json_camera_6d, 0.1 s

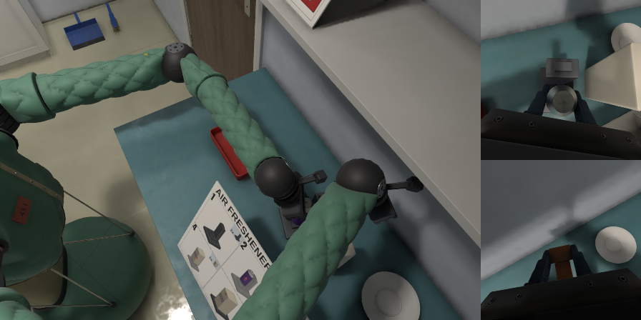R 340 104 790, 55 31 77, 19 86 -47, 37. L 176 131 901, 48 44 76, -3 87 -48, 44. Camera 1761, 0 -49 -87
{"right": {"position": [0.340, 0.104, 0.790], "rotation": [0.811, -0.409, -0.419, 0.189, 0.860, -0.475], "gripper": 0.037}, "left": {"position": [0.176, 0.131, 0.901], "rotation": [0.876, -0.209, -0.435, -0.033, 0.874, -0.485], "gripper": 0.044}}

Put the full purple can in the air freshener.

{"right": {"position": [0.340, 0.104, 0.790], "rotation": [0.810, -0.409, -0.419, 0.189, 0.860, -0.475], "gripper": 0.000}, "left": {"position": [0.176, 0.132, 0.904], "rotation": [0.876, -0.208, -0.435, -0.033, 0.874, -0.485], "gripper": 0.034}}
